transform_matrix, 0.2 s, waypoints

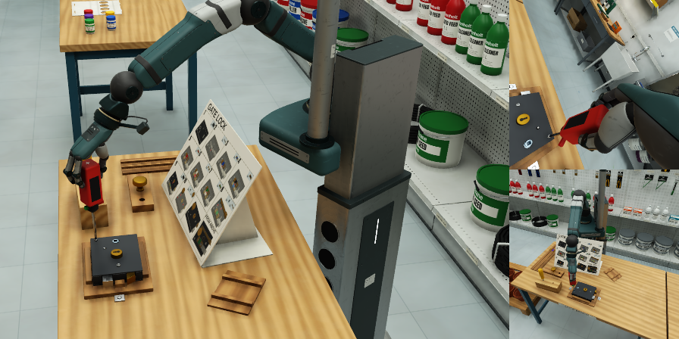R 208 673 227, 13 -3 -99, 5 100 -3, 36, tips 14 20 124, 24 70 125, 6 72 126. Base. Camera -1122 1404 1080, 63 -61 -48, -68 -73 3
matrix: -0.990 0.048 0.131 0.208 0.044 0.999 -0.033 0.673 -0.132 -0.026 -0.991 0.227; gripper: 0.036; thumb: 0.014 0.020 0.124; index: 0.024 0.070 0.125; middle: 0.006 0.072 0.126
base: 0.000 0.000 0.000

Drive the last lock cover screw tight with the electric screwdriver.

matrix: -0.991 0.048 0.127 0.208 0.043 0.998 -0.039 0.672 -0.128 -0.033 -0.991 0.223; gripper: 0.022; thumb: 0.018 0.048 0.116; index: 0.022 0.058 0.122; middle: 0.005 0.059 0.121
base: 0.000 0.000 -0.001
